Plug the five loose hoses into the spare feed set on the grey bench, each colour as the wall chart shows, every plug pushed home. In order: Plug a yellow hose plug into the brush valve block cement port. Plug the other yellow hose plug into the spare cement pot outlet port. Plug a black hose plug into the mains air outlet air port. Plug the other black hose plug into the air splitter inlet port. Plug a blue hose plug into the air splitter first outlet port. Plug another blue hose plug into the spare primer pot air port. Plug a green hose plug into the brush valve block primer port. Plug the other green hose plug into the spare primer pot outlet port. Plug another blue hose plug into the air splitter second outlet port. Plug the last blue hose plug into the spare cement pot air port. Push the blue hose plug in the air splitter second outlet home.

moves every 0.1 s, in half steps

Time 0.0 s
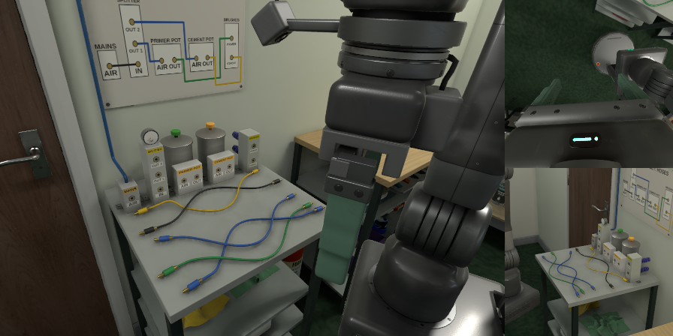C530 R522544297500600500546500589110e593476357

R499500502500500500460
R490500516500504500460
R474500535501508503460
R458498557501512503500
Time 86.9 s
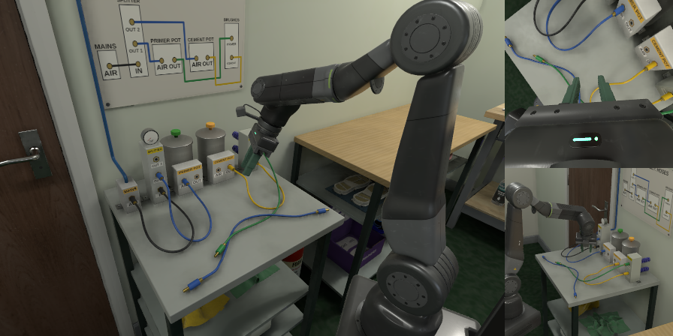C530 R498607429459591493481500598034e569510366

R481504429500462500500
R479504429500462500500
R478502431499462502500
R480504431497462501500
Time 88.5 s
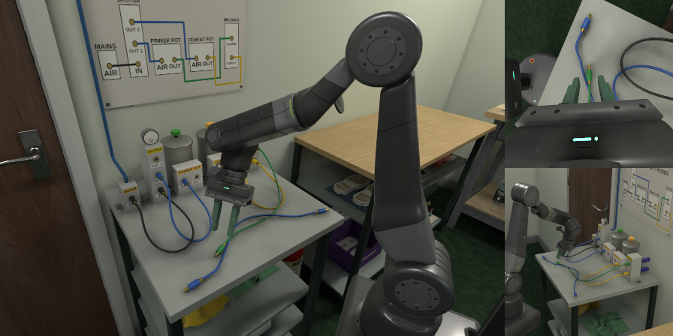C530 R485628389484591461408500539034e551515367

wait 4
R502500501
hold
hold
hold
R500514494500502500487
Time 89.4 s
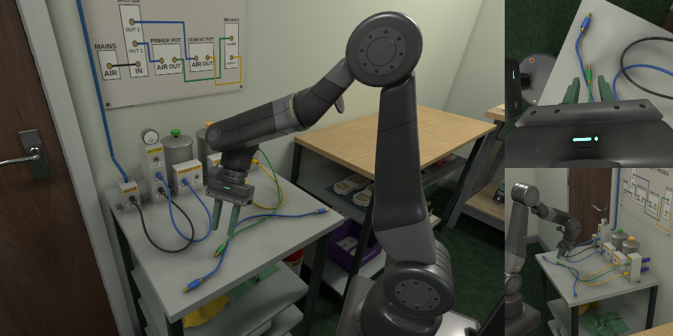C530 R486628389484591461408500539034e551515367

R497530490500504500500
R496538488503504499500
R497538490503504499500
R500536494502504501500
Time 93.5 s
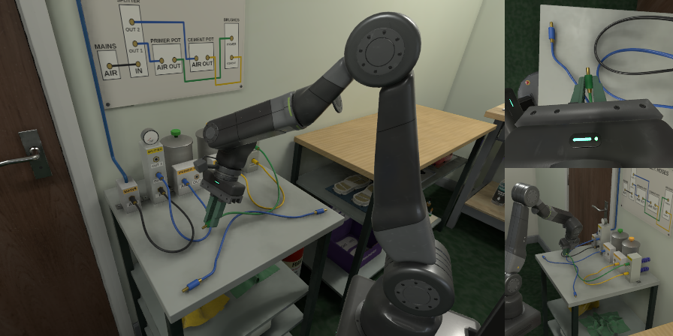C530 R477626395470591471430500571014e551515367

R498452523499540502500
R496456528500540500500
R495458532500538500500
R493464536499538502500
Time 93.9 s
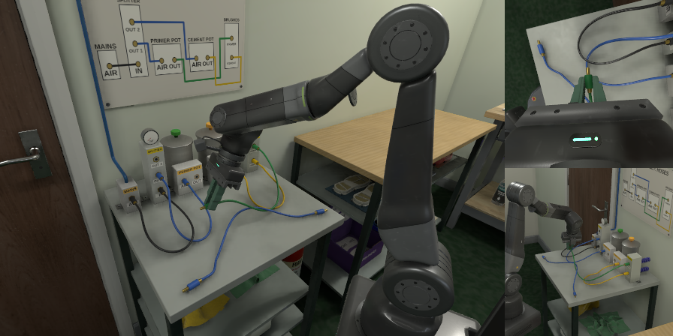C530 R476617402463591481453500589014e558512364

R494470540499540502500
R494474547499540502500
R495480549500538500500
R495488549502538501500
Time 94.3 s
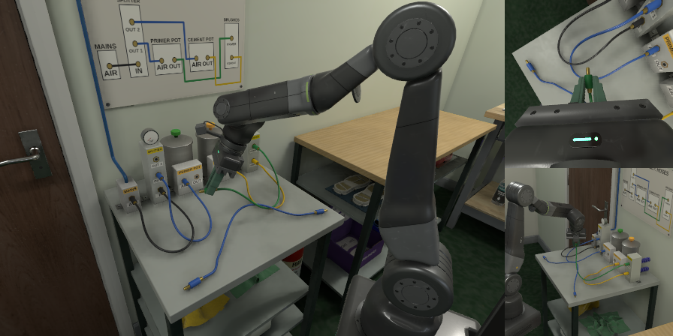C530 R475612412458591492481500598014e560512364

R493492549502540501500
R492496550501540503500
R494500553499538502500
R494504553499538502500
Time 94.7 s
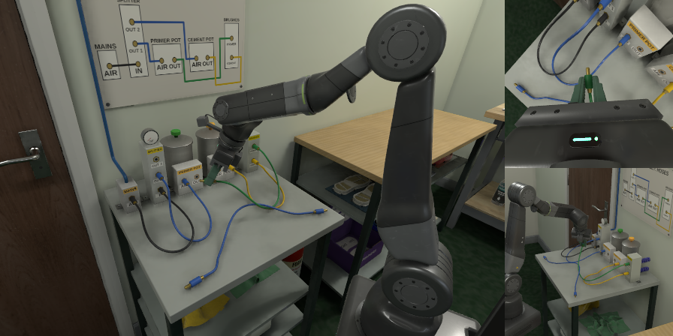C530 R473612423457590504510500600014e558513366

R492508550502540501500
R491514548502540501500
R490516545502538501500
R490522545501538503500
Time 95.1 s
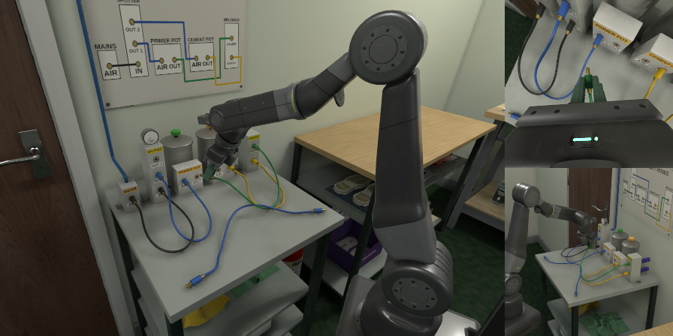C530 R471615433459590515535500594014e554515369

R489524543501540503500
R488530538500540500500
R488532534500540500500
R488536532501540503500
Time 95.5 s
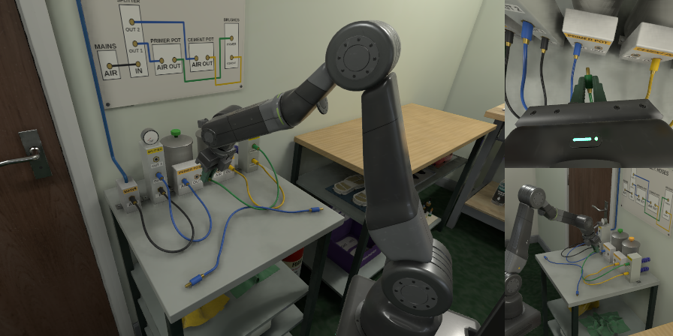C530 R468622442466590528563500577014e546518373

R488538528501538503500
R489538524502534501500
R491532518502528501500
R494516511502516501500
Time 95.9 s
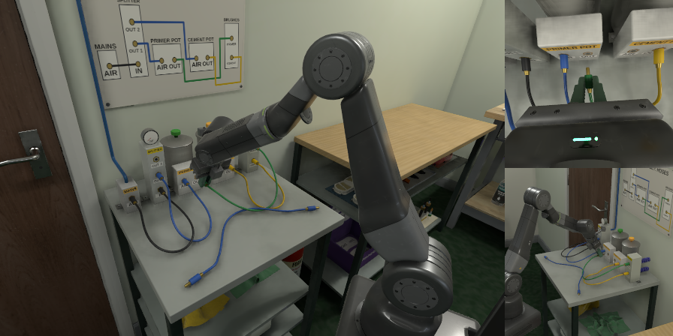C530 R465630447473589536579500561014e538523376

R499504502
hold
hold
R493496512499502502500
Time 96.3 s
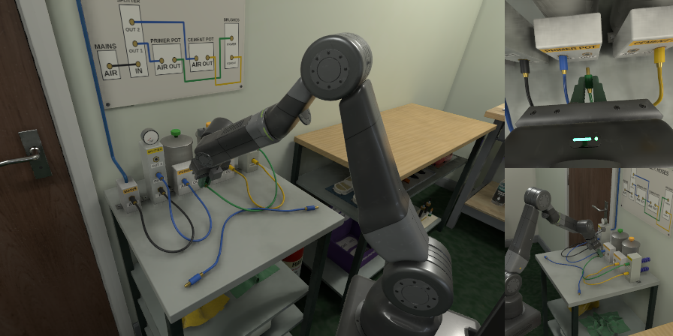C530 R465630447473589537580500560014e537523377

R484496526499504502500
R482498527
R484498520
R488496515
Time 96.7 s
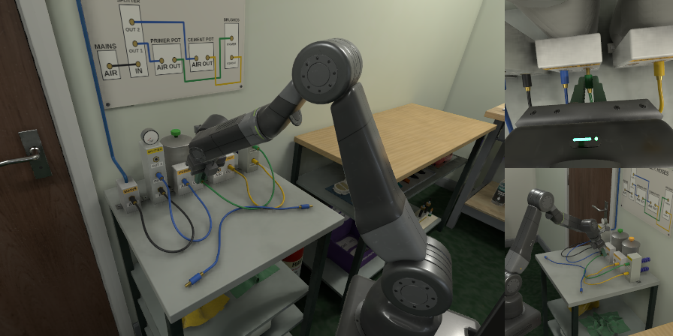C530 R461630453473589537581500559014e534526379

R490498516502500501500
R487498519
R486498521
R486498522503500503500
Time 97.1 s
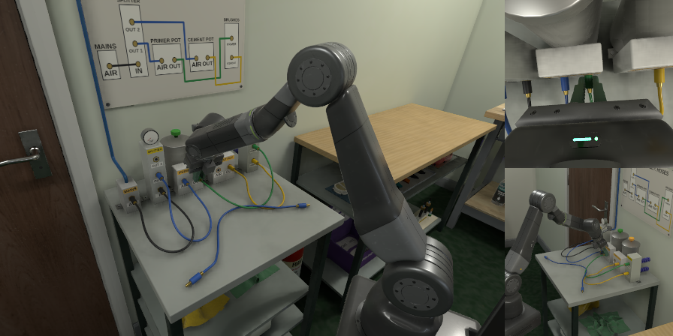C530 R460630455473589536581500559014e532528381

R484498520505500504500
R484498522
R481498523
hold
R484498522
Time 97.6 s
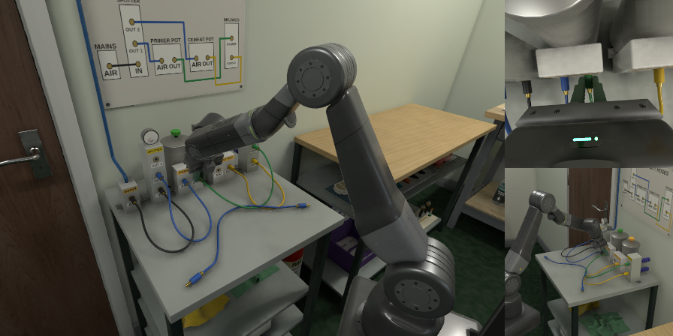C530 R460630455474589536581499559014e532528382

R489498513
R496498505503500503500
R503498499501500503500
R506498496500500500500
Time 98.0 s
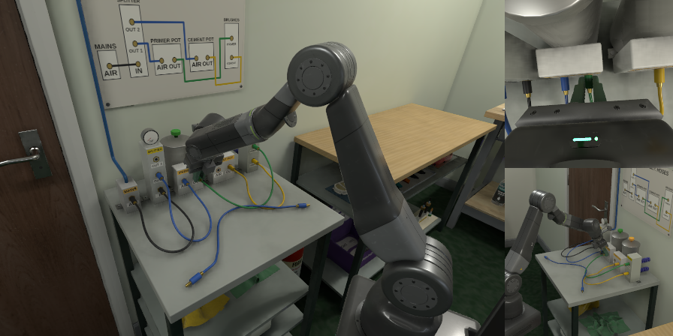C530 R460630455473589537581500559014e532527381

R506498496
hold
hold
R506498496500500500510
hold
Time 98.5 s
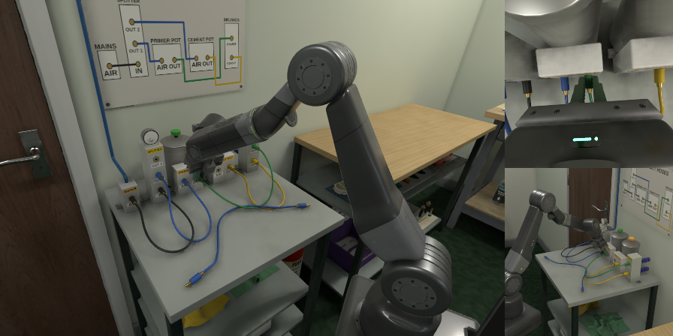C530 R460630455473589537581500559014e533527381

hold
hold
hold
hold
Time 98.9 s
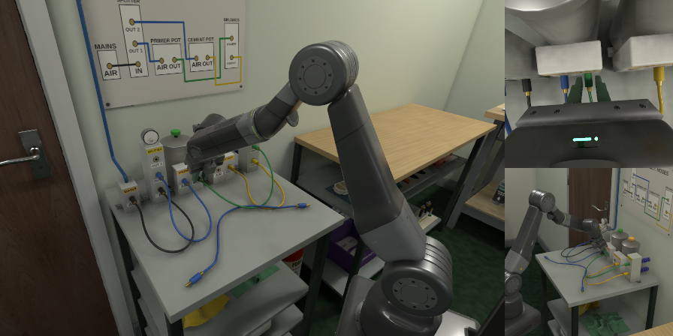C530 R460630454473589537581500559024e533527381

R505488493
R512466485
R517448472500492500500
R520444463498478499500
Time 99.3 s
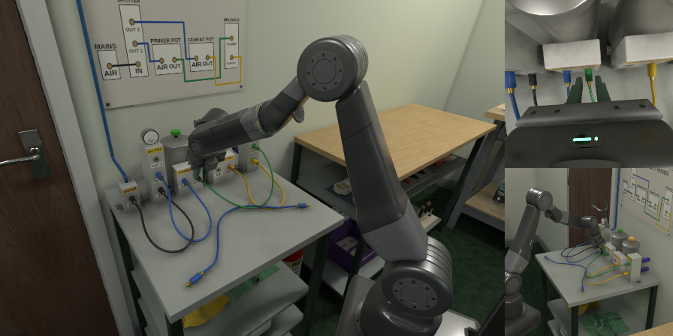C530 R462624451472589536579500561024e537524377

R520446452498468499500
R520450445500464500500
R516458438500462500511
R516468433498462499500
